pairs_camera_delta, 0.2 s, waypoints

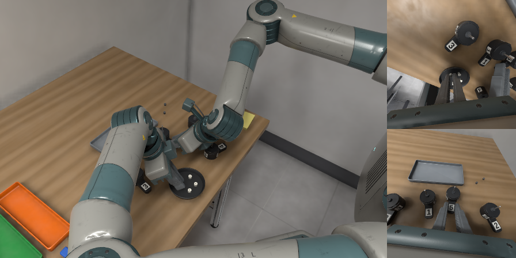R -63 41 932, -54 21 82, 64 -54 55, 21. L -40 145 818, 34 59 73, -19 -72 67, 9. Camera 726, 6 -69 -72

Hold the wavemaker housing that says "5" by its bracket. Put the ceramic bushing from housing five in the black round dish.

R: position x=+0 y=+0 z=+0 rotation rx=-0.1 ry=+0.0 rz=+0.0 grip=-21 | L: position x=-1 y=+6 z=+5 rotation rx=+0.0 ry=-0.1 rz=+0.1 grip=-9
